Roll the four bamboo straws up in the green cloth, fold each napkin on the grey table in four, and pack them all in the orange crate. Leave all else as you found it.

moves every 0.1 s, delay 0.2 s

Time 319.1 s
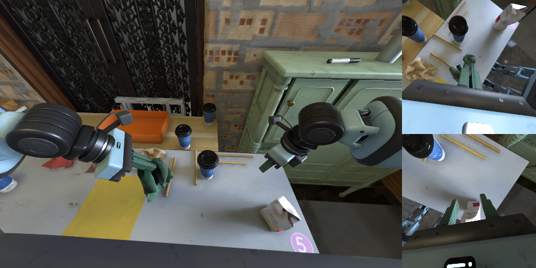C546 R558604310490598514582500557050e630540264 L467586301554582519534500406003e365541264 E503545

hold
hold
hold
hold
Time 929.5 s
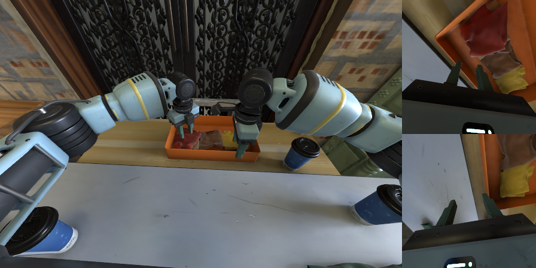C546 R531593320500600500505500600060e599551285 L485605351500600500579500561034e427552300 E503545

L503509501500517500500
L503508501500517500500e503501500
L503508501500517500500e503500500
L503508501500517500500e504501500
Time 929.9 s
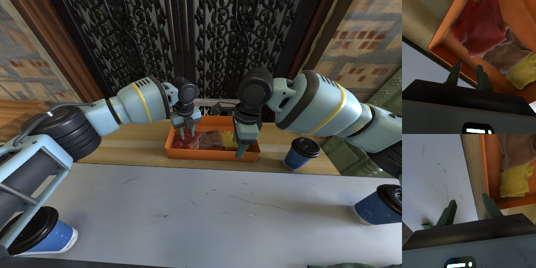C546 R531593320500600500505500600060e599551285 L486609351500600500592500539034e428554300 E503545

L503509500500517500500
L503508501500517500500
L503508501500517500500
L503507501500516500500
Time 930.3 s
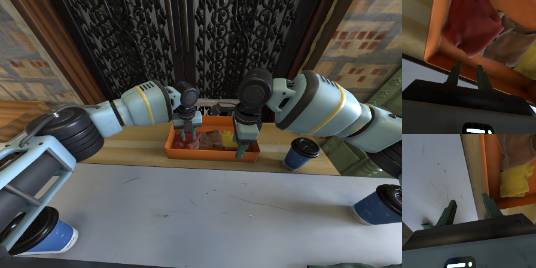C546 R531594320500600500505500600060e599551285 L488612351500600500599500517034e430555300 E503545

L502505500500510500500
hold
hold
hold
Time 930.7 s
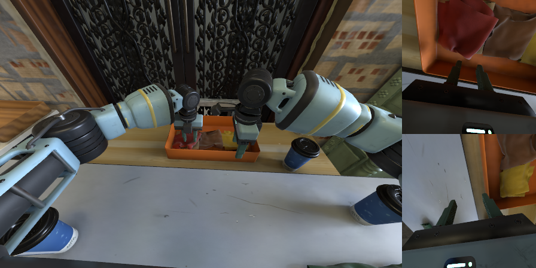C546 R531594320500600500505500600060e599551285 L489615352500600500600500496034e431556300 E503545

L500512500
L500523500
L500529500
L500528500
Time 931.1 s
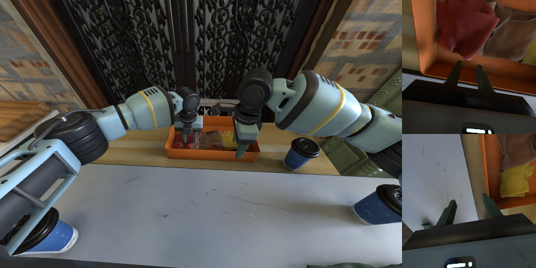C546 R531594320500600500505500600060e599551285 L489619352500600500600500495034e432557300 E503545

L500528499
L500525500e504510498
L500516500
hold
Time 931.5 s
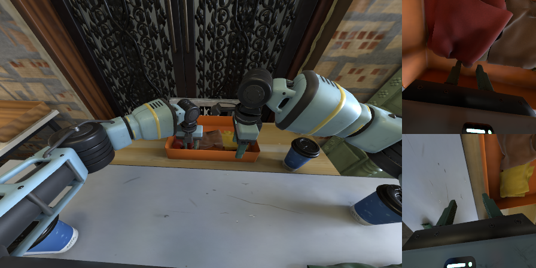C546 R531594320500600500505500600060e599551285 L489631352500600500600500496034e433564299 E503545

hold
hold
hold
hold
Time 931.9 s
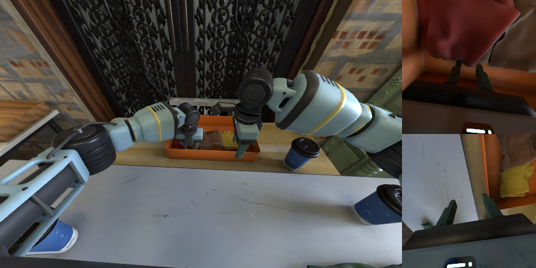C546 R531593320500600500505500600060e599551285 L489633352500600500600500496034e434565299 E503545

L500500500500501500493
hold
hold
hold
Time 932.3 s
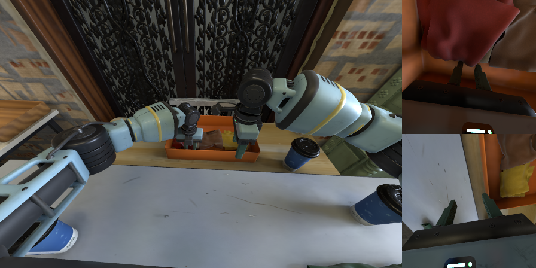C546 R531593320500600500505500600060e599551285 L489633352500600500600500495027e434565299 E503545

L500500500500499500493
hold
hold
hold
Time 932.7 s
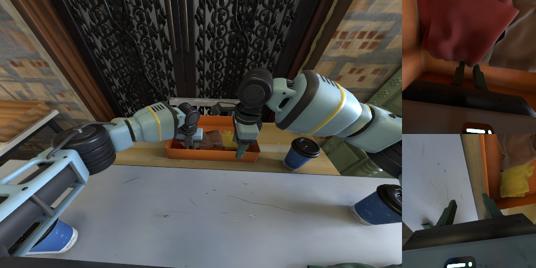C546 R531593320500600500505500600060e599551285 L489633352500600500600500496020e434565299 E503545

L500500500500501500490
L500500500500501500490
L500500500500500500503
hold
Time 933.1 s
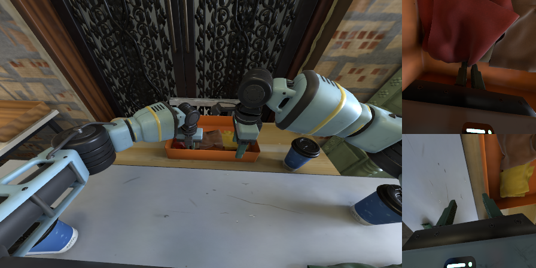C546 R531593320500600500505500600060e599551285 L489633352500600500600500495011e434565299 E503545

L500501500500500500493
L500501500500500500493
L500500500
L500500500500500500504
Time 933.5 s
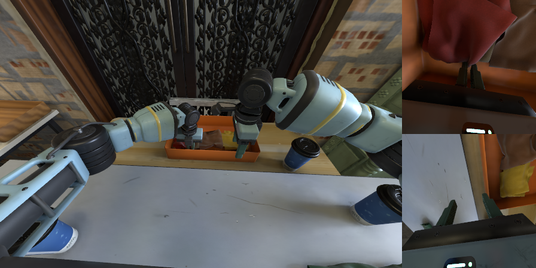C546 R531593320500600500505500600060e599551285 L489633352500600500600500495004e434565299 E503545

L500500500500500500495
hold
hold
hold
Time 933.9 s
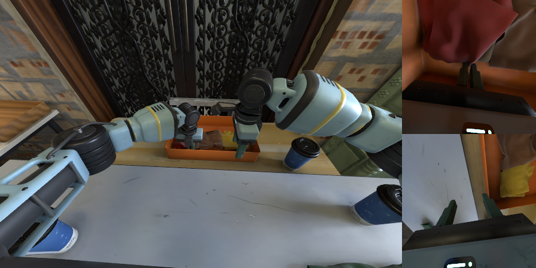C546 R531593320500600500505500600060e599551285 L489633352500600500600500495003e434565299 E503545

L501497500
L503491500
L507489500
L509493500
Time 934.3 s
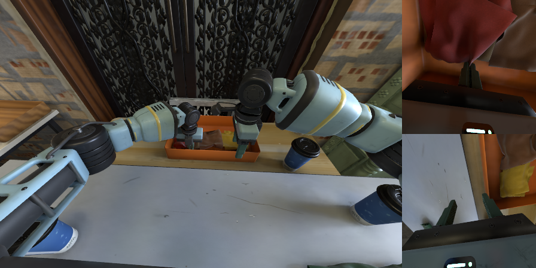C546 R531593320500600500505500600060e599551285 L489632352500600500600500495002e434565299 E503545

L509498500
L510500499
L510501499
L509500499
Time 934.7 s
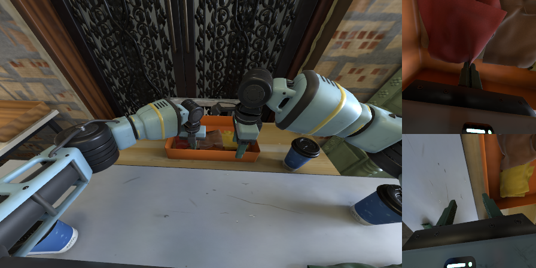C546 R531593320500600500505500600060e599551285 L492630352500600500600500495002e436564299 E503545

L508500500
hold
hold
hold
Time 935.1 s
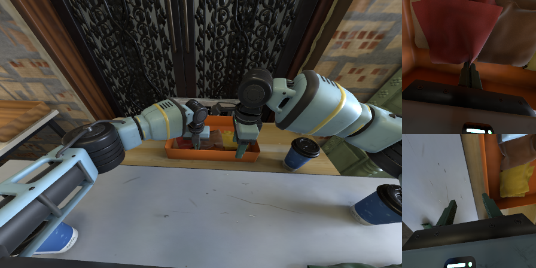C546 R531593320500600500505500600060e599551285 L496630351500600500600500495002e440564299 E503545

L500504500
L500508500500500500514
L500506500500500500507
hold
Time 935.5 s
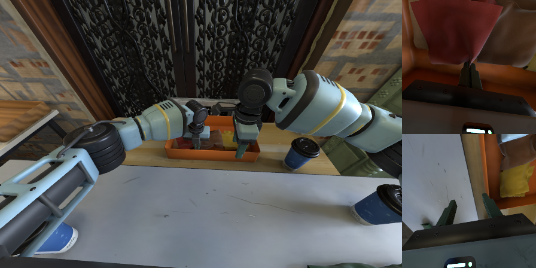C546 R531593320500600500505500600060e599551285 L496631351500600500600500495002e441564299 E503545

hold
hold
hold
L500500500500500500509
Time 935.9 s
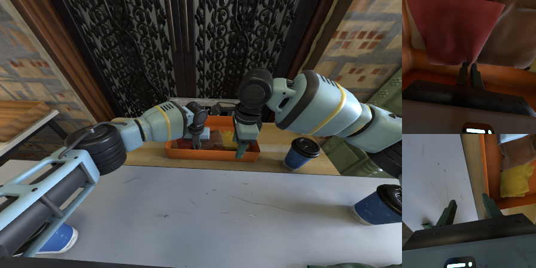C546 R531593320500600500505500600060e599551285 L496632351500600500600500495008e441565299 E503545

hold
hold
hold
L500500501500500500509
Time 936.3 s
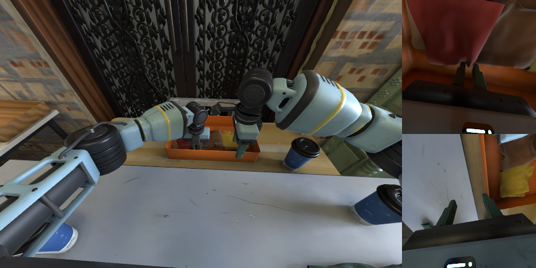C546 R531593320500600500505500600060e599551285 L496632351500600500600500495017e441565299 E503545

hold
L500498500
L500487499
L500476499
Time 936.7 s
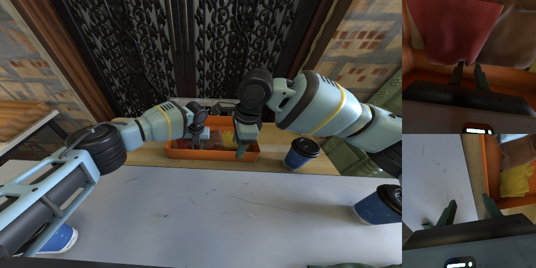C546 R531593320500600500505500600060e599551285 L496632351500600500600500495026e441565299 E503545

L500470500e495482504
L499470500500500500508
L495468499
L491467499500500500510
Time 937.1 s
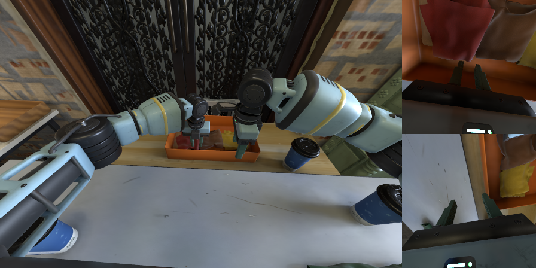C546 R531593320500600500505500600060e599551285 L496623351500600500600500495026e439560300 E503545

L488466499
L489465499499499500508
L489466499
L490468498500500501500e490481500
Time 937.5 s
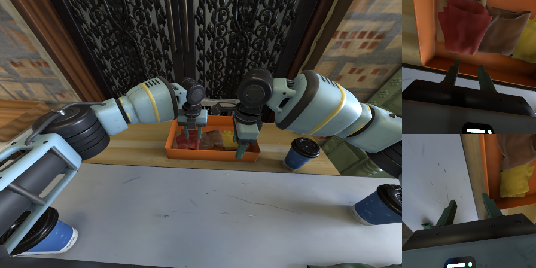C546 R531593320500600500505500600060e599551285 L492607351500600500600500495048e434553301 E503545

L493480499
hold
R500500500
hold
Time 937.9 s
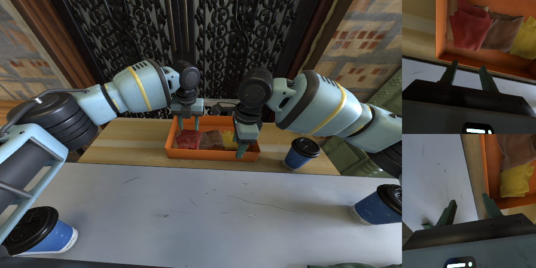C546 R531593320500600500505500600060e599551285 L489596350500600500600501495050e430546301 E503545

L500500500
hold
L498499497500504500504
R499498499 L495497493500512500500
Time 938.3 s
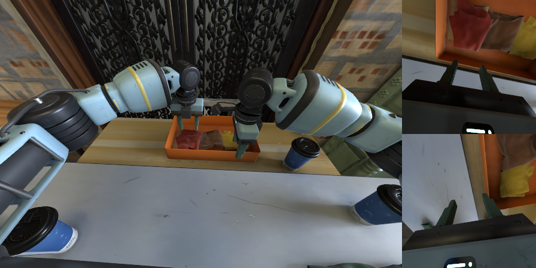C546 R531593320500600500505500600060e599551285 L489596350499600500600501495050e430546301 E503545

R498497499500501500505 L492496490500517500507
R497497499 L492495488500518500500
R498497499 L492495488499518500504
R498497499500501500500 L493495488499518500500
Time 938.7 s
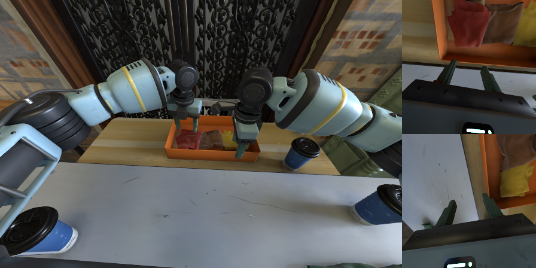C546 R531592319500600500506500600065e599550285 L487595347500600501597500477058e426546300 E503545

R498497499500501500504 L493495489500518500503
R498497499 L492495489500518500500e488495498
R498497499 L492495489499518500504
R498497499500501500500 L492495488499518500500
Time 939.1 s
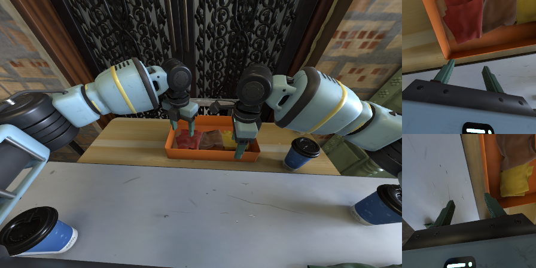C546 R530591319500600500507500600069e598550285 L483592342500600500588500452065e420546299 E503545

R498497499500501500504 L493496488500518500504
R498497499500501500500 L492495489500517500500
R498498499 L495496488500517500500
R498498499 L499497488500517500500
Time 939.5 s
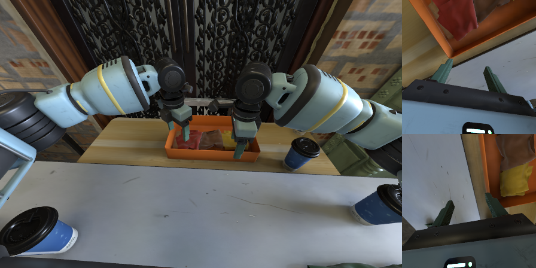C546 R529590319500600500508500600073e597549285 L480591338500600500573500432073e414545298 E503545

R497498499 L502498488499518500500
R497498499 L503498488499517501500
R497498499 L503498487500517501500
R497498498 L503498487500517500500e497496499
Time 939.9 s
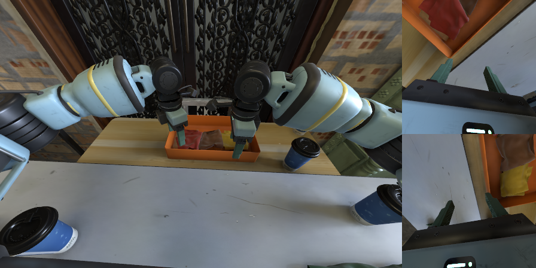C546 R528589318500600500508500600073e597549286 L479589332500600500550500414073e411545297 E503545

R497498498 L502498488500517500500
R497498499 L503498488500517500500
R497498499 L504498487499517500500
R497498498 L503498487499517500500
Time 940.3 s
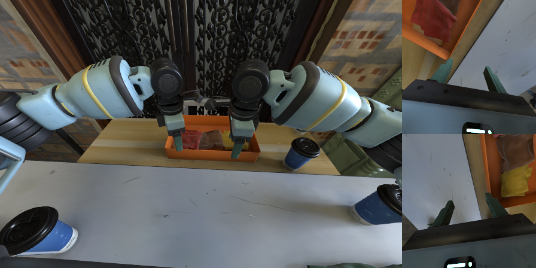C546 R527588317500600500508500600073e596548286 L481588326499600501527501404073e410544297 E503545

R497498498 L503498488500517500500
R497498499 L503498488500517500500
L502499490500514500500
hold
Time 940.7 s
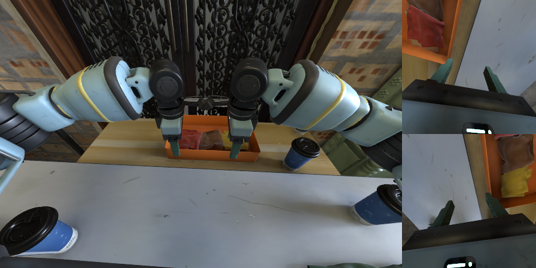C546 R525587317500600500508500600073e595548287 L482587321500600500501500400073e410544296 E503545

R500500500 L500500499
hold
hold
B499499500
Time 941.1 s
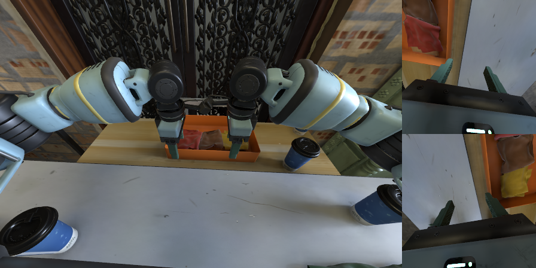C546 R525587317500600500508500600073e594548287 L482587319500600500492500400073e409544296 E503545

B498497500
B496494500
B494490500
B491487500
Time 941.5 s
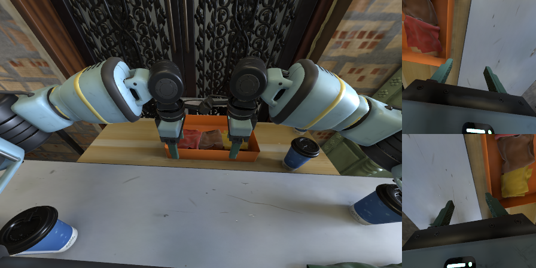C546 R525587317500600500508500600073e594548287 L482587319500600500492500400073e409544296 E503545

B489484500
B487481500
B485478500
B483476500
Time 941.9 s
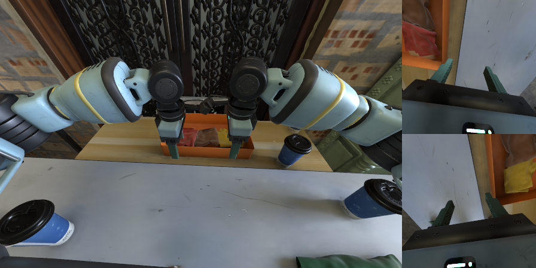C546 R525587317500600500508500600073e594548287 L482587319500600500492500400073e409544297 E503545

B481473500
B480471500
B478468500
B477466500
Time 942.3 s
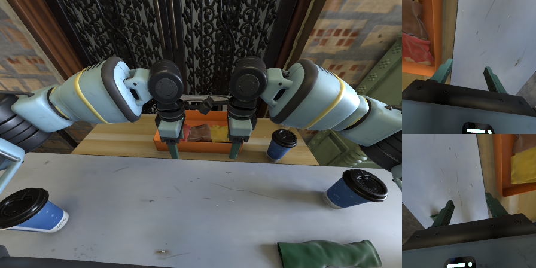C546 R525587317500600500508500600073e593548288 L482587319500600500492500400073e408544298 E503545

B476465500
B475464499
B474463499
B474462500
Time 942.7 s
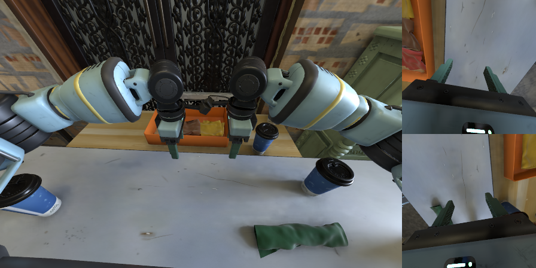C546 R525587317500600500508500600073e592548288 L482587319500600500492500400073e407544298 E503545

B474461500
B473461500
B473461500
B473461500
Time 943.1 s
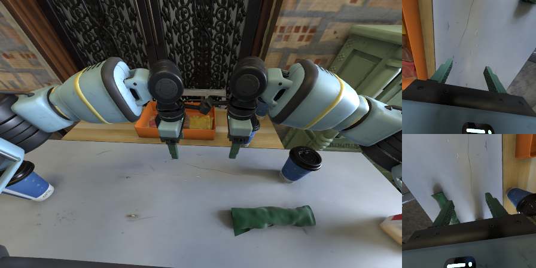C546 R525587317500600500508500600073e592548288 L482587319500600500492500400073e407544298 E503545

B473461500
R500500500 B474462500
B475463500
B476465500
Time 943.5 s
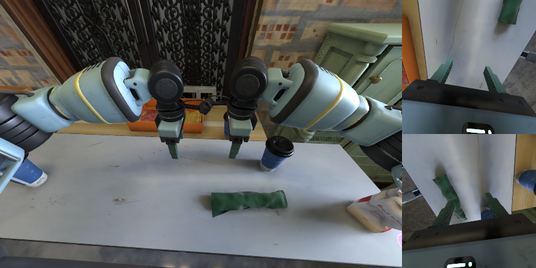C546 R525587317500600500508500600073e592548288 L482587319500600500492500400073e407544298 E503545

B477467500
B478468499
B479470499
B481473500
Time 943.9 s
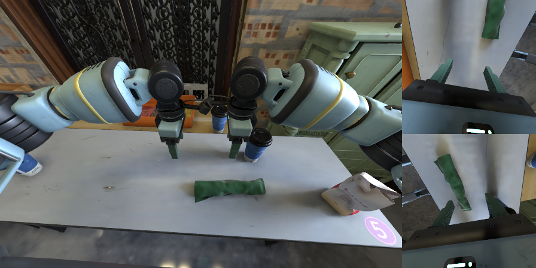C546 R525587317500600500508500600073e593548288 L482587319500600500492500400073e408544298 E503545

B483475500
B485478500
B487481500
R500500500 B489483500
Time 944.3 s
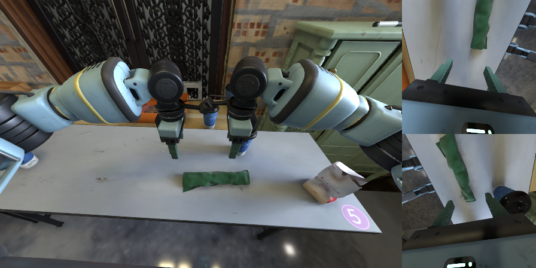C546 R525587317500600500508500600073e593548288 L482587319500600500492500400073e408544297 E503545

B491486500
B493490500
B495493500
hold
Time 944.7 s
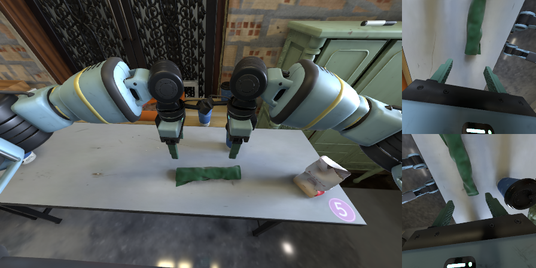C546 R525587317500600500508500600073e594548287 L482587319500600500492500400073e409544297 E503545

hold
hold
hold
hold
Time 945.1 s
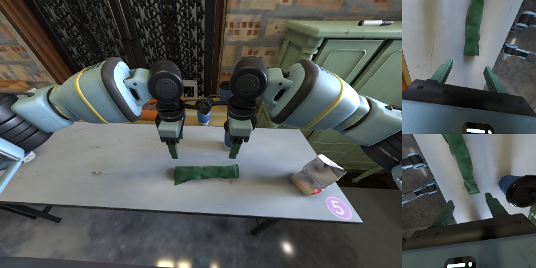C546 R525587317500600500508500600073e595548287 L482587319500600500492500400073e409544296 E503545

hold
Re500494500
Re502483499
Re503475498
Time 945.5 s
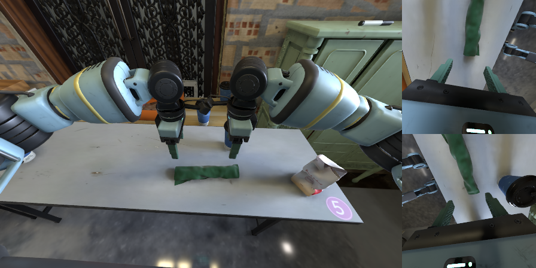C546 R525587317500600500508500600073e594548287 L482587319500600500492500400073e409544296 E503545

R500499500e504475497
Re502475497
R499500500e500474497
Re498475496
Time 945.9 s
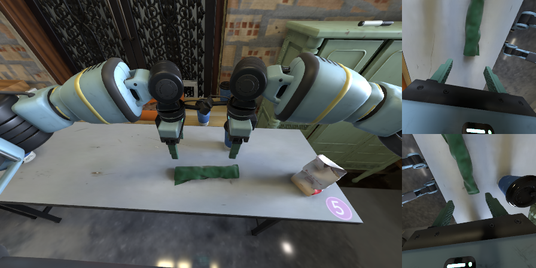C546 R525587317500600500508500600073e596539286 L482587319500600500492500400073e409544296 E503545

hold
hold
hold
hold
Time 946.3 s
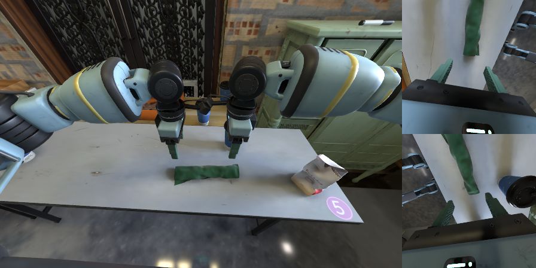C546 R525587316500600500508500600073e595530285 L482587319500600500492500400073e409544296 E503545

hold
R499520501500499500500 L505520498500499500500
R497540502501498500500e498518504 L511539496500498500500e503512501
R496549502500497500500e496522505 L513548496500497500500e509523502
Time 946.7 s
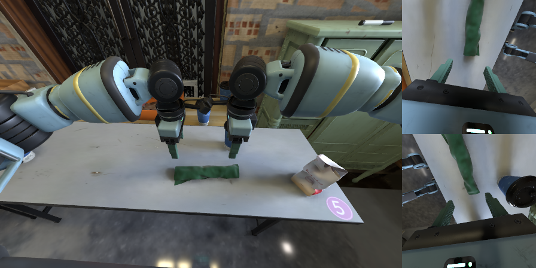C546 R525587317500600500508500600073e595530285 L483587319500600501492501400073e409544296 E503545

R496547502500497500500e495522505 L513545496500497500500e510527501
R496548501501497500500e495525504 L513546495500497499500e509528500
R496544501501497500500e495523503 L512542496500497499500e510522500
R498528501500498500500e496514502 L507527497
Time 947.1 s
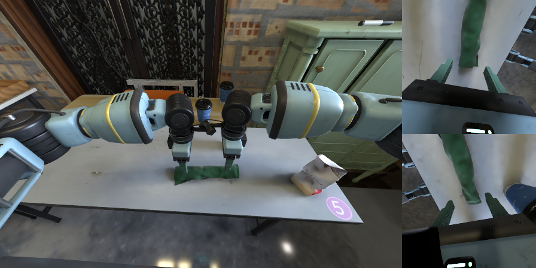C546 R523608317500600500504500600073e593539287 L488608317499600500496500400073e413554297 E503545

R500509501
L500500500
R500499499
hold
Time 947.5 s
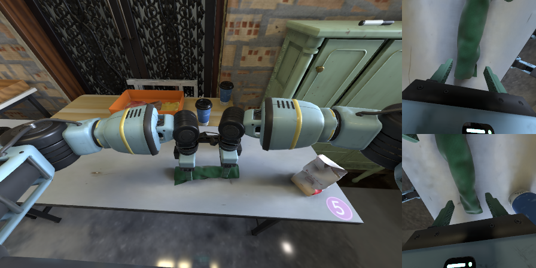C546 R522618317500600500501500600073e592545288 L491617316500600500499500400073e416560297 E503545

hold
R500508500 L500508500
R500516500 L500516500
R500520500 L500520501
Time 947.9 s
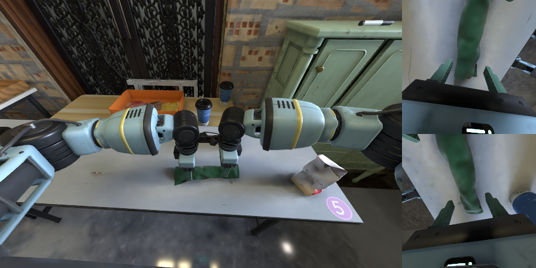C546 R522618317500600500501500600073e592545288 L491617316500600500499500400073e416560297 E503545

R500520500 L500519502
R500520500 L500519501
R500518500 L500517500
R500511500 L500511500
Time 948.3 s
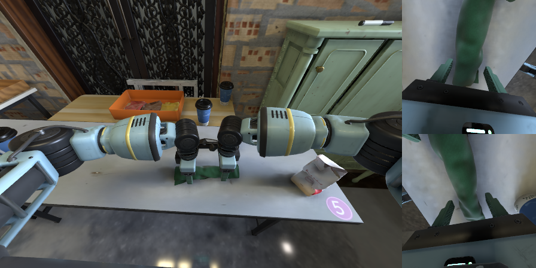C546 R522627317500600500501500600073e591550288 L491626317500600500499500400073e416564296 E503545

hold
hold
hold
R500500500500500500488 L500500500500500500488
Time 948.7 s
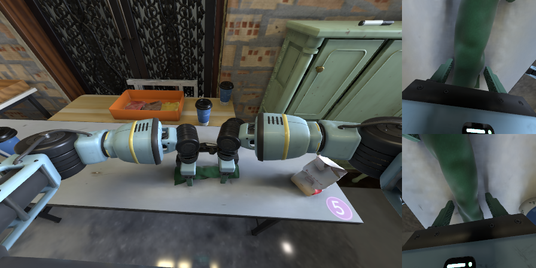C546 R522631317500600500501500600073e590553288 L491630317500600500499500400073e417566296 E503545

hold
hold
hold
R500500500500500500488 L500500500500500500487
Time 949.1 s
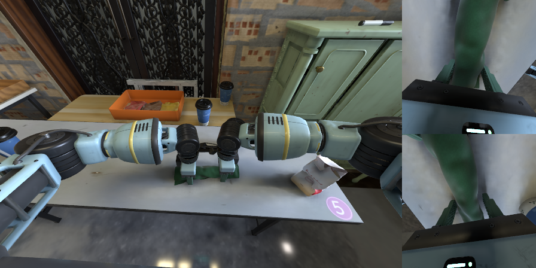C546 R522631317500600500501500600061e590553288 L491630317500600500499500400061e417566296 E503545

hold
hold
hold
R500500500500500500488 L500500500500500500490
